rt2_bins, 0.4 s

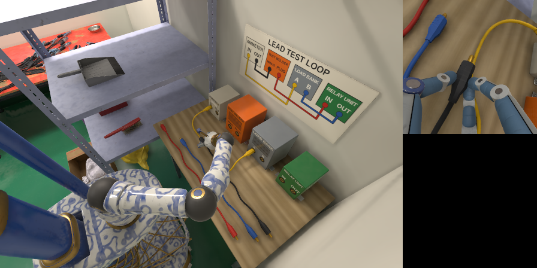R 550 141 859, 0 65 -76, 100 0 0, 11, tips 0 -30 146, 4 1 147, -5 1 147. Base. Camera 246 -379 1708, 29 54 -79, 85 -52 -5

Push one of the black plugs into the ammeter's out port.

0 131 137 134 127 129 111 180 128 129 127 127 128 126 129 127 126 128 128 128
